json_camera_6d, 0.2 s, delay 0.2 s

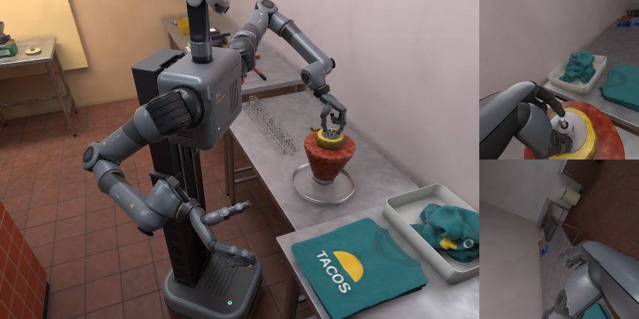R 18 157 739, 99 -9 -5, 6 88 -47, 96, tips 17 -13 122, 29 106 123, 6 107 125, -18 107 121. L 352 -116 1275, -10 96 27, -97 -16 20, 19, tips 17 -22 123, 26 -71 125, 6 -44 75, -13 -40 67. Base. Camera 1775, -2 -79 -61
{"right": {"position": [0.018, 0.157, 0.739], "rotation": [-0.087, -0.462, -0.883, 0.056, 0.882, -0.467], "gripper": 0.096, "thumb": [0.017, -0.013, 0.122], "index": [0.029, 0.106, 0.123], "middle": [0.006, 0.107, 0.125], "ring": [-0.018, 0.107, 0.121]}, "left": {"position": [0.352, -0.116, 1.275], "rotation": [-0.232, 0.245, -0.941, -0.968, -0.155, 0.198], "gripper": 0.019, "thumb": [0.017, -0.022, 0.123], "index": [0.026, -0.071, 0.125], "middle": [0.006, -0.044, 0.075], "ring": [-0.013, -0.040, 0.067]}, "base": [0.000, 0.000, 0.000]}

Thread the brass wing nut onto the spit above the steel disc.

{"right": {"position": [0.018, 0.158, 0.739], "rotation": [-0.088, -0.462, -0.882, 0.056, 0.882, -0.468], "gripper": 0.096, "thumb": [0.017, -0.013, 0.122], "index": [0.029, 0.106, 0.124], "middle": [0.006, 0.107, 0.125], "ring": [-0.018, 0.107, 0.121]}, "left": {"position": [0.351, -0.158, 1.246], "rotation": [-0.216, 0.257, -0.942, -0.972, -0.145, 0.183], "gripper": 0.019, "thumb": [0.017, -0.022, 0.123], "index": [0.025, -0.072, 0.125], "middle": [0.006, -0.044, 0.075], "ring": [-0.013, -0.041, 0.067]}, "base": [0.000, 0.000, 0.000]}
